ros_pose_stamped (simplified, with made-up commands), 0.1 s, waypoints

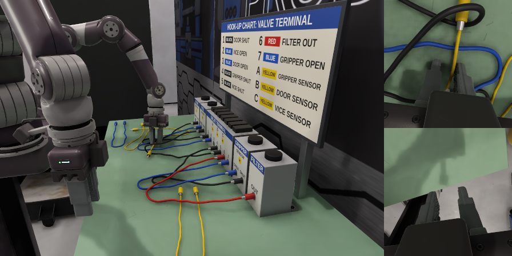R 250 -432 167, 1 0 -100, -18 -98 0, 30. L 430 128 20, -8 -18 -98, -92 40 0, 22. Base. Camera 345 -841 448, 23 91 -35, 97 -25 -1
right_pose: {position: {x: 0.2498, y: -0.4316, z: 0.1668}, orientation: {x: -0.996, y: 0.091, z: -0.003, w: 0.002}}
right_gripper: {position: 0.0297}
left_pose: {position: {x: 0.4299, y: 0.1284, z: 0.0203}, orientation: {x: 0.544, y: -0.833, z: 0.055, w: 0.082}}
left_gripper: {position: 0.0217}
base: {forward: 0.0000, left: 0.0000, turn_left: 0.000}

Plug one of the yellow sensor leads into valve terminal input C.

right_pose: {position: {x: 0.2496, y: -0.4314, z: 0.1662}, orientation: {x: -0.996, y: 0.088, z: -0.007, w: -0.002}}
left_pose: {position: {x: 0.4301, y: 0.1287, z: 0.0147}, orientation: {x: 0.545, y: -0.833, z: 0.056, w: 0.081}}
base: {forward: 0.0004, left: 0.0000, turn_left: 0.001}
